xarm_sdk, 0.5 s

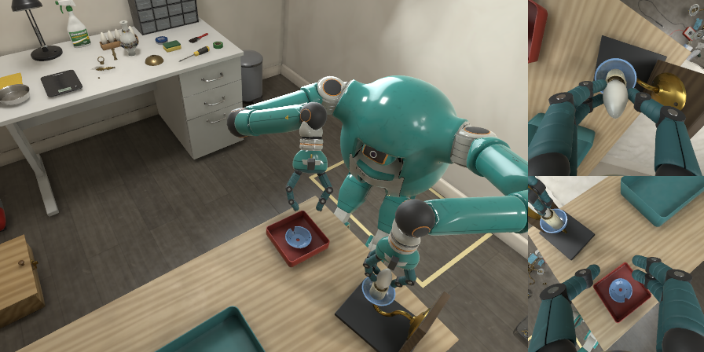R 507 -59 232, 51 34 -79, 54 -84 0, 45, tips 0 -32 145, 12 31 147, -12 31 147. L 554 194 186, -1 0 -100, -9 100 0, 28, tips 0 24 145, 12 -21 147, -12 -22 146. Base. Camera 1078 207 968, -57 -41 -71, -59 80 1
right.set_servo_cartesian([506.8, -58.9, 231.8, -179.8, -37.9, 32.8])
right.set_gripper_position(304)
right.move_thumb(0.0, -31.6, 145.4)
right.move_index(11.5, 30.6, 146.9)
right.move_middle(-11.5, 30.7, 146.6)
left.set_servo_cartesian([554.2, 193.5, 185.6, 179.7, -0.4, -175.0])
left.set_gripper_position(188)
left.move_thumb(0.0, 23.6, 145.4)
left.move_index(11.5, -20.5, 146.9)
left.move_middle(-11.5, -22.3, 146.4)
base.move(0.0, 0.0, 0.0)

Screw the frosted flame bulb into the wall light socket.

right.set_servo_cartesian([506.8, -58.9, 232.1, -179.8, -37.9, 32.8])
right.set_gripper_position(305)
right.move_thumb(0.0, -31.0, 145.4)
right.move_index(11.5, 30.7, 146.8)
left.set_servo_cartesian([554.0, 194.1, 185.0, 179.7, -0.4, -207.4])
left.set_gripper_position(72)
left.move_thumb(0.0, 9.6, 140.9)
left.move_index(11.5, -12.9, 143.9)
left.move_middle(-11.5, -13.6, 143.5)
base.move(-0.1, -0.1, 0.0)
